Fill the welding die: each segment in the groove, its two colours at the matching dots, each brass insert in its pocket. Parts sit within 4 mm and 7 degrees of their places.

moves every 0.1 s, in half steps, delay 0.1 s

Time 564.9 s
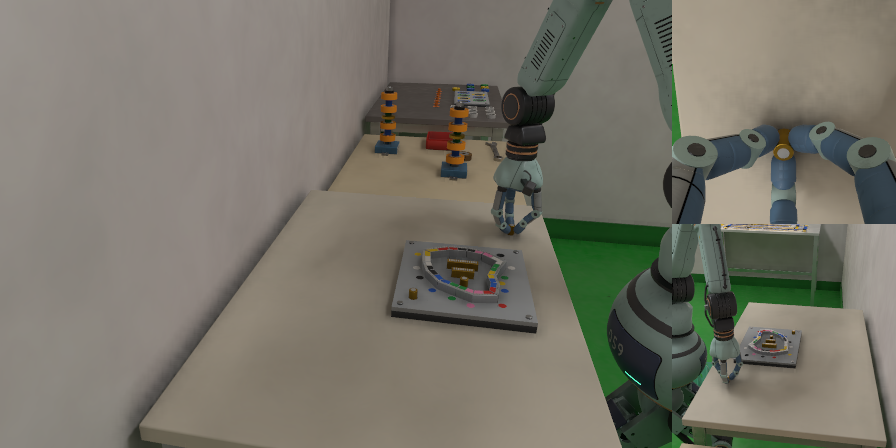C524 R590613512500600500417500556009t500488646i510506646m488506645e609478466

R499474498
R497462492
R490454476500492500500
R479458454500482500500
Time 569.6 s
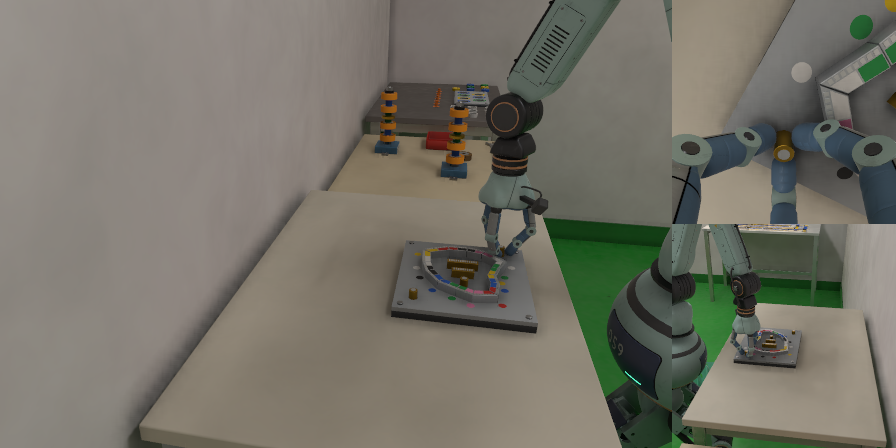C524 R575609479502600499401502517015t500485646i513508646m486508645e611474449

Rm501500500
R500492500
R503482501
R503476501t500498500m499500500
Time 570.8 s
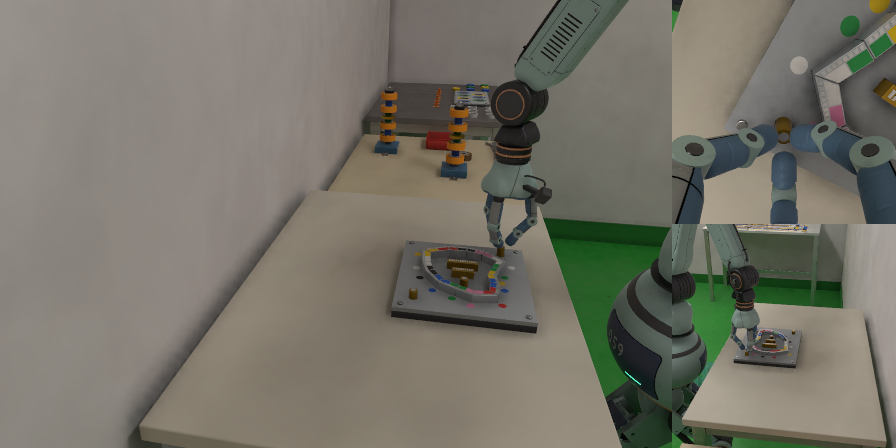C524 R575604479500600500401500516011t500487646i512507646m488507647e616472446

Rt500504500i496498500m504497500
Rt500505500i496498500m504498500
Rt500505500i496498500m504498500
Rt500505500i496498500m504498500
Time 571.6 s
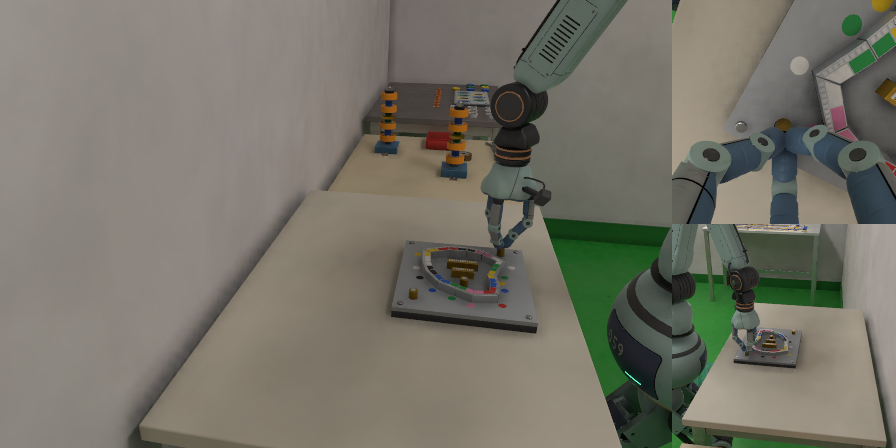C524 R575605479500600500401500516000t500494647i507504647m493504647e615472446

R500522500t500507496i491495495m508495495
R500528500t500509496i489493494m511493494
R500528500t500510495i488493493m512493493
R500530500i487492493m513492493
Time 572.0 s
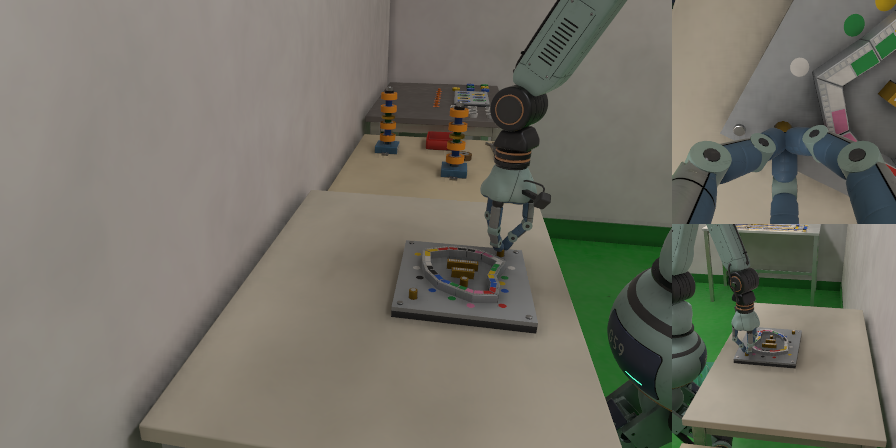C524 R575606479500600500401500516000t500494647i507505647m493505647e614472447

Rt500511495i486491492m514491492
Rt500512494i485491491m515491491
Rt500513493i484490490m516490490
Rt500514493i483490489m517490489
hold
R500516500
R500496500
R500486500
R500482500t500514492i483489488m517489488
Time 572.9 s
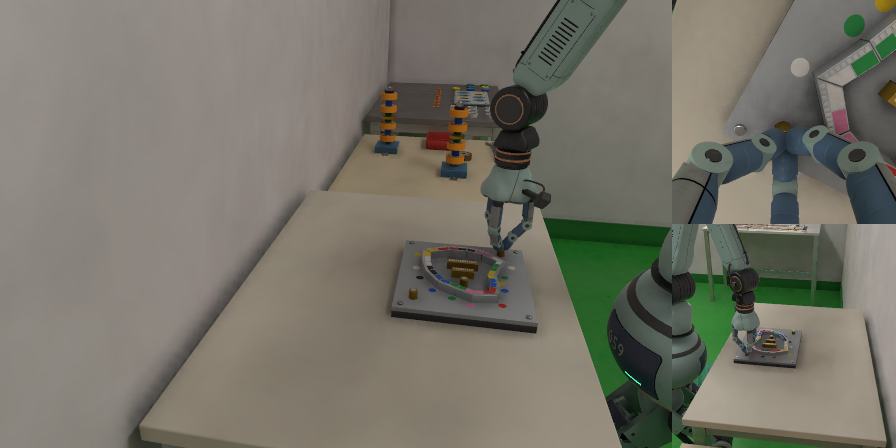C524 R575606479500600500401500516000t500494647i506504647m494504647e615472446

R500472500
R499458498
R495438491500502500500t500508495i489493492m511493492
R489420483500506500500t500488500i507503499m493503499
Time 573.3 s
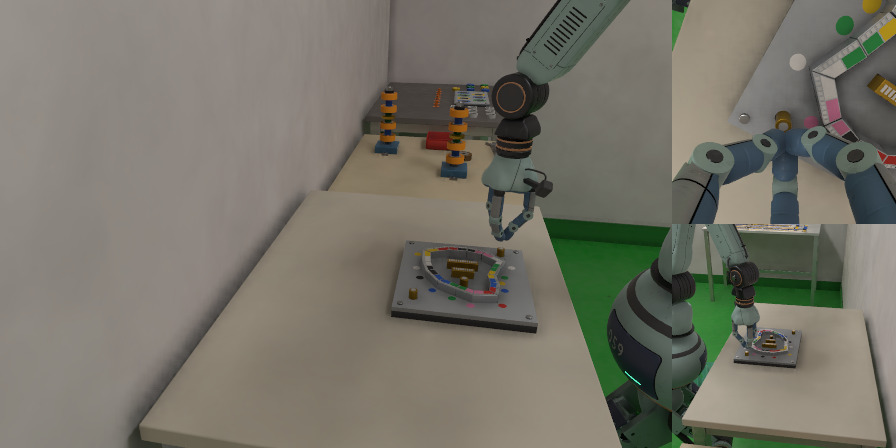C524 R575600478500600500401500516000t500495647i506504646m494504647e619471443

R482414467500510500500t500469501i526514501m474514501
R472414451500514500500t500466500i531518501m469518501
R467428438499518498500t500473500
R462444432499520498500
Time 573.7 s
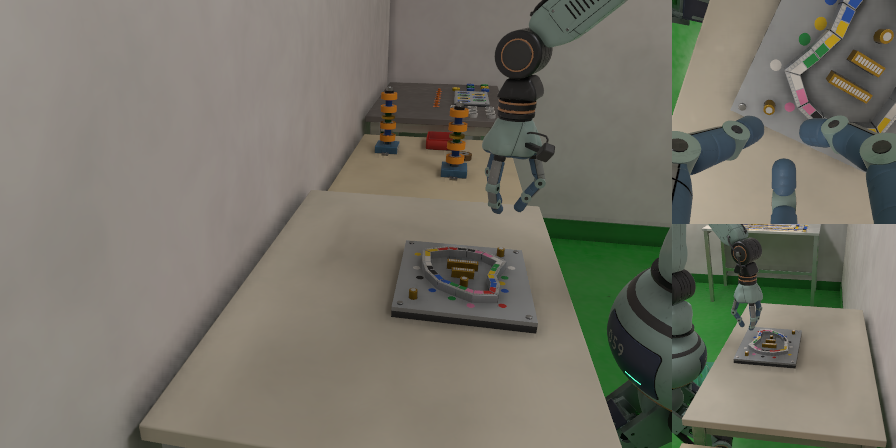C524 R570580470500600501403500525052t500465647i529517647m471517647e635468435

R461466430497522499500
R460482428498522501500
R461496430498520501500
R461500430497520499500
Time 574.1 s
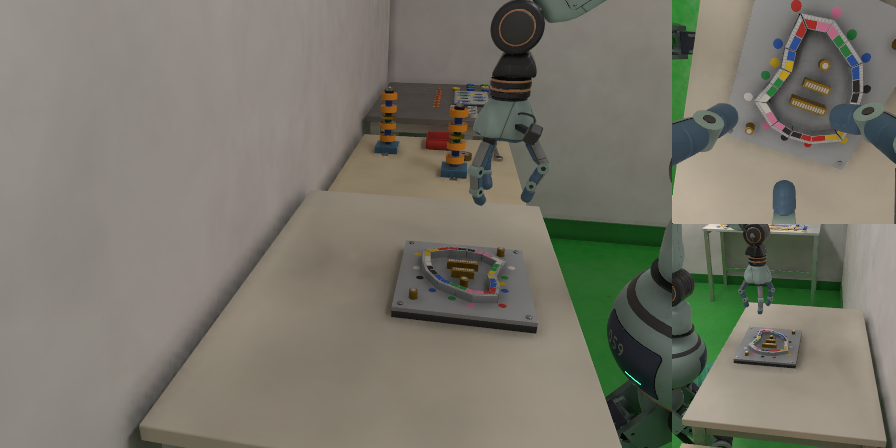C524 R563573456500600500408500539071t500456647i537522647m463522647e637468437

R462502432497520499500
R465502435498518501500
R474502450498514501500
R482502467498510501500
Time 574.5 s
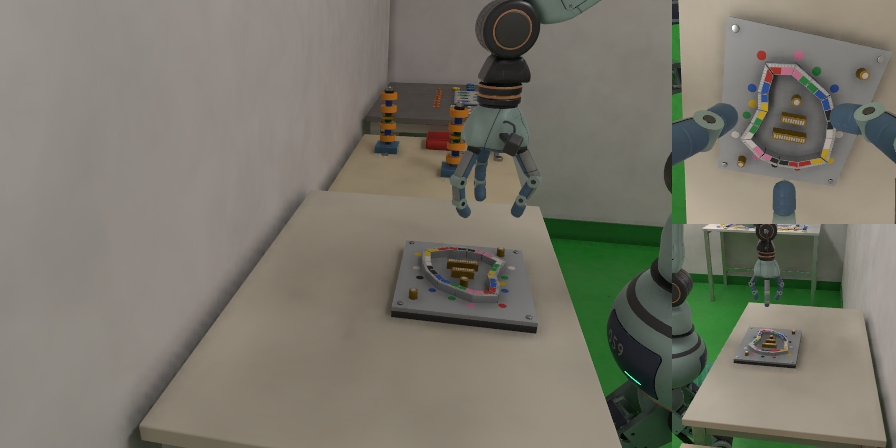C524 R555573442500600500414500551071t500456647i538522647m463522647e632468439

R489500483498506501500
R496500493
hold
hold
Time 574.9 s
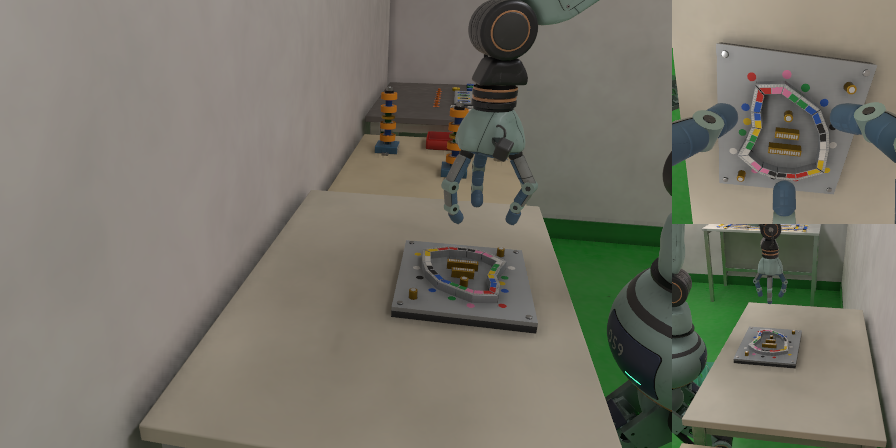C524 R553573437500600499417500556071t500456647i538522647m463522647e630469439

hold
hold
hold
hold
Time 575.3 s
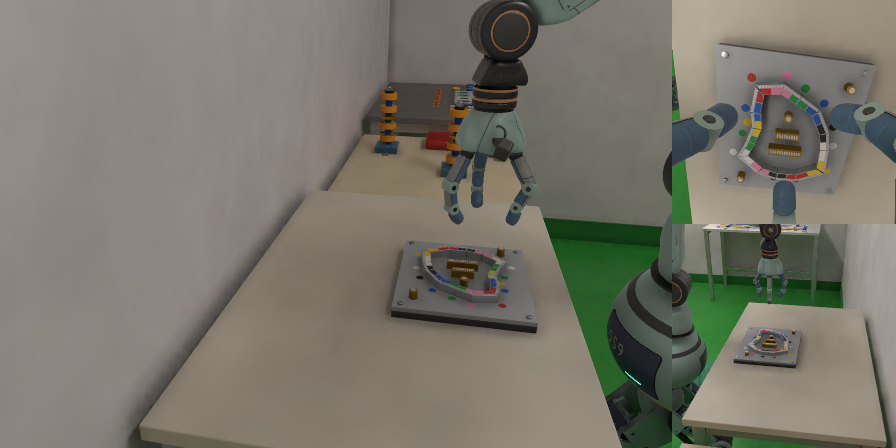C524 R553573437500600499417500556071t500456647i538522647m463522647e630469439

hold
hold
hold
hold
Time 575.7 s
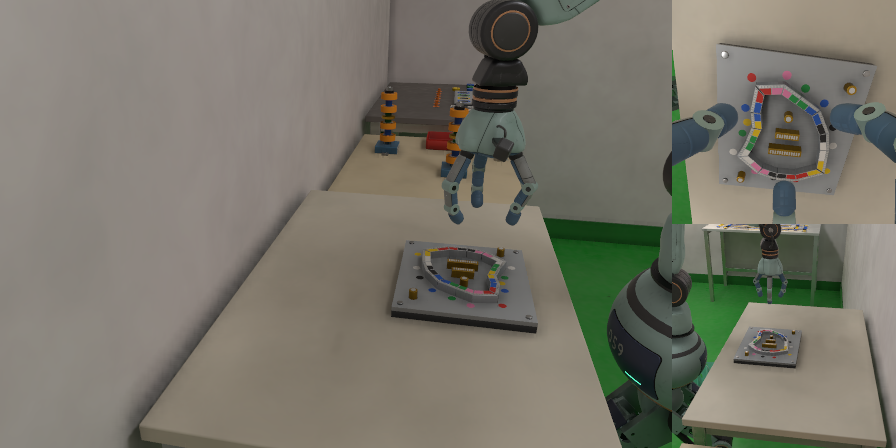C524 R553573437500600499417500556071t500456647i538522647m463522647e630469439

done
